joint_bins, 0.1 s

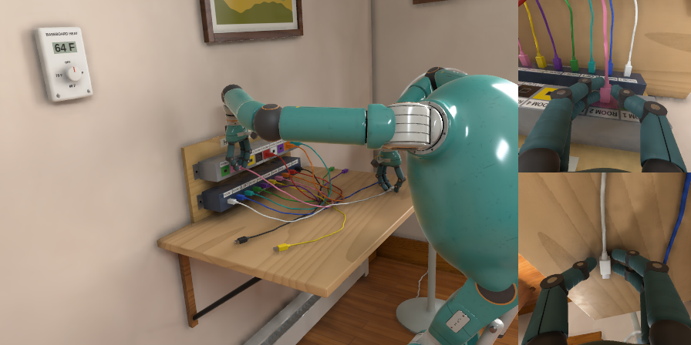R joints 103 67 -98 130 80 -74 96, 362 -198 18, 0 -12 -99, 99 -16 2, 21, tips 0 -20 146, 12 18 146, -12 19 147. L joints 100 56 -62 62 89 -92 -52, 649 266 177, 11 -8 -99, -18 98 -10, 9, tips 0 16 145, 12 -8 146, -12 -13 145. Torso joints 434. Base. Camera -461 1173 553, 72 -64 -27, -68 -73 -9

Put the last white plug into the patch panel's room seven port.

127 128 128 127 127 128 128 46 128 128 128 128 128 128 128 128 128 128 128 128 128 128 128 128 0 128 128 128 128 128 128 128 128 128 128 128 128 128
